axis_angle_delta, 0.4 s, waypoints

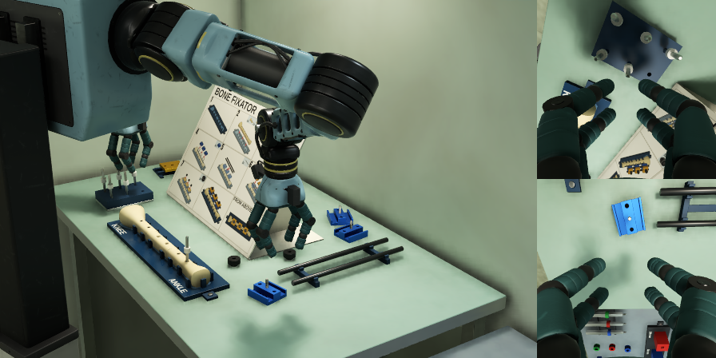R 273 -277 141, 0 0 -100, 95 -31 0, 43, tips 19 -29 131, 19 30 132, -19 29 131, -19 -29 131. L 416 301 112, -1 0 -100, 99 17 -1, 24, tips 18 20 131, 19 -20 131, -19 -20 131, -19 20 131. Base. Camera -747 -1120 795, 71 60 -37, 65 -76 0

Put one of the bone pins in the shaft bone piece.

right position: 0.0 0.0 0.0; index: 0.0 0.0 0.0; middle: 0.0 0.0 0.0; ring: 0.0 0.0 0.0
left position: 0.2 0.4 -5.0; rotation: 0.18 -0.20 0.96 2.1; thumb: 0.0 0.0 0.0; index: 0.0 0.0 0.0; middle: 0.0 0.0 0.0; ring: 0.0 0.0 0.0
base: 0.0 0.0 0.0
